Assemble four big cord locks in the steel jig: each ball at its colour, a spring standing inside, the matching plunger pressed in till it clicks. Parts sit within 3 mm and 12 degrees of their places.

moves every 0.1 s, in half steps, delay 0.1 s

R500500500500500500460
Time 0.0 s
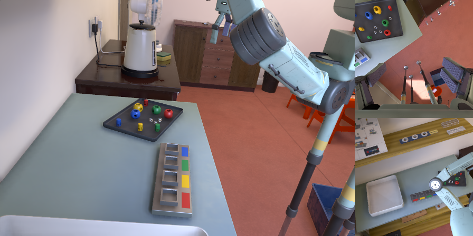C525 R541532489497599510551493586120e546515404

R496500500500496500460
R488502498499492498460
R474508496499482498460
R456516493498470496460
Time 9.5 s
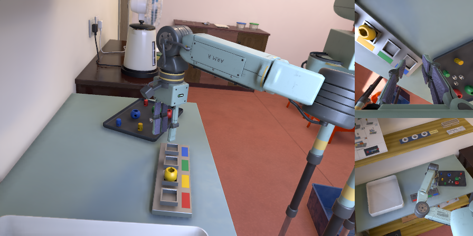C525 R501585417500600500440500580040e578533366

R488500581500560500500
R488500581500562500500
R488500581500560500500
R487500583502562499500
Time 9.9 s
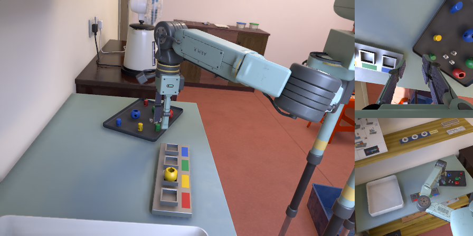C525 R499585434500600499482501598040e566534373

R488502581502560499500
R487500582501562502500
R488500579501560502500
R487500583500562500500
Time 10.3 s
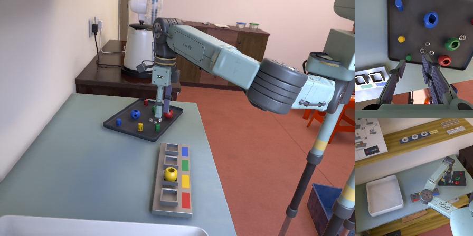C525 R496585452500600499527501596040e555535382

R488500581500560500500
R490500578500558500500
R489502572503554501500
R491512560503546501500
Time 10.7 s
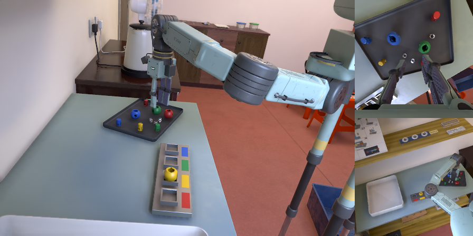C525 R493585469500600499566501575040e544536394

R493518544500534500500
R496520528500520500500
R498514512
R500508500501502502500
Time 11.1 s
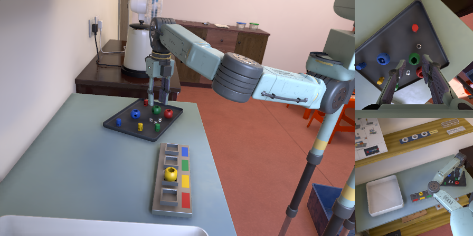C525 R492589477500600499580500559040e539538401

R500502500
R500500500
hold
R500502500
R500512500
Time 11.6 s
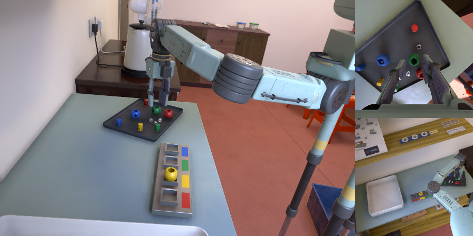C525 R492590477499600500581501559040e539539401

R500524500501498497500e497518499
R500526500e498522496
R500522500500500500460
R500510500
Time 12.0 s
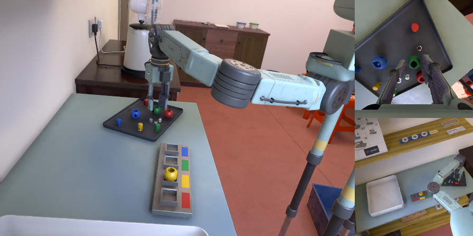C525 R492594477501600500580499560040e539542401

R500504500
R500502500
hold
hold
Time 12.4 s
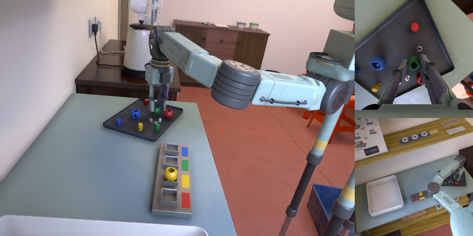C525 R492595477500600500580500559029e539543401

hold
hold
R500488500
R500474500
R502460495
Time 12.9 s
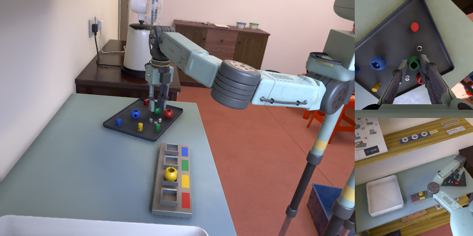C525 R492594477500600500580500559029e539542401

R503456486500504500500
R507470465500508500500
R510486442500514500500
R515496418500518500500
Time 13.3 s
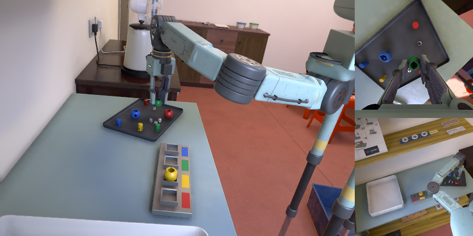C525 R492586474500600500582500557029e541538399

R518500403499522498500
R519502395499524498500
R519500395499524498500e565486433
R520500394500524500500e569482438
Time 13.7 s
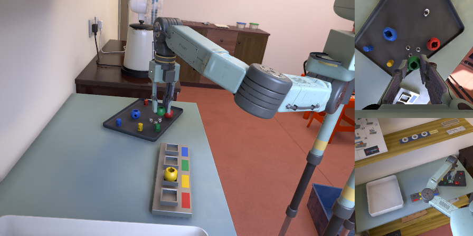C525 R496586454500600500590500543029e552540384

R521498396500524500500
R520500394499526498500
R520500392499526498500
R520500392498524501500e573496456
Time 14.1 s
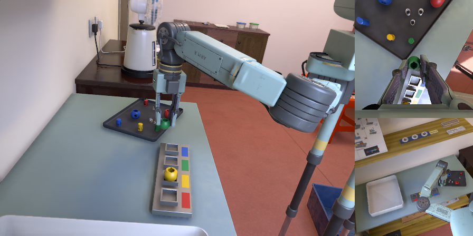C525 R501586431500600501597500526029e567539371

R520500394498524501500e574480465
R519500401499524498500e567490469
R517502411500520500500
R512504430500516500500
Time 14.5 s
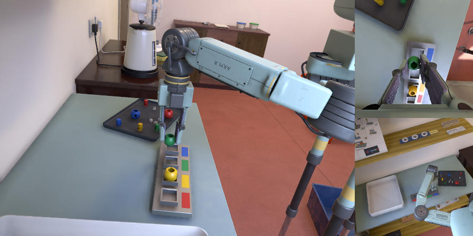C525 R506586409500600500600500508029e582538363

R507506456498510501500
R503510477497506499500
R501508493
R500504500
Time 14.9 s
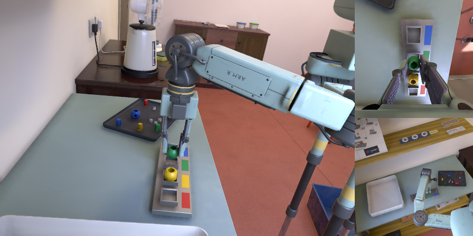C525 R508587398500600500600500500029e588540360

hold
hold
R498504501
R497508499
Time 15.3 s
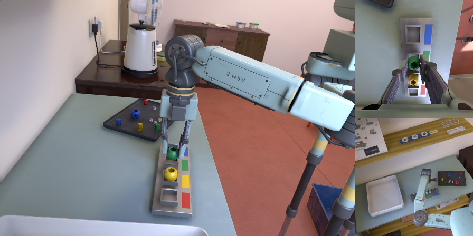C525 R508588398500600500600500499029e588540360

R497514499
R500520500
R501518502
R500510500500500500511
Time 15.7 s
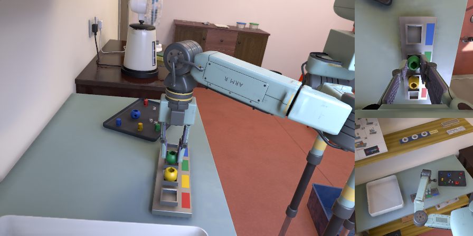C525 R507591398500600500600500499029e588542360

hold
hold
hold
hold
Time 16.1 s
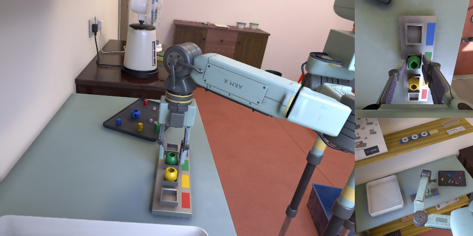C525 R507592398500600500600500499040e588542360

hold
R500488500
R501476502
R501468502
R500470506
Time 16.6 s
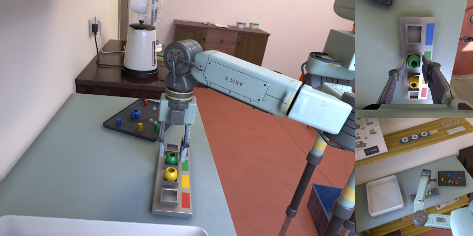C525 R507590398500600500600500499040e588541360

R498480527500502500500
R498492551500504500500
R496500578500508500500
R494500600500508500500
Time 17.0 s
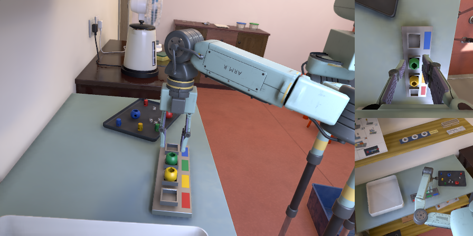C525 R507585403500600500600500498040e586538362

R494500609500508500500
R496500614502510499500
R496500614503510501500
R495500617501510502500
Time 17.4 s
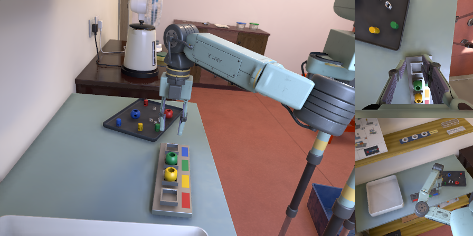C525 R506585426500600500600499491040e573536368

R494500615500510500500
R495500617502510499500
R495500613502510499500
R496502604500510500500
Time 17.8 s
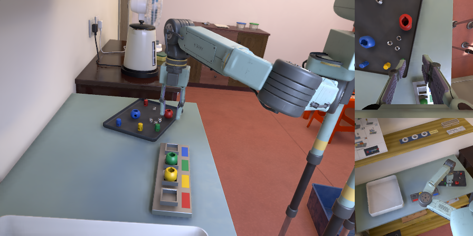C525 R504585455500600500599500483040e554533383

R496510584501508502500
R497516564
R498518536503502501500
R499516513
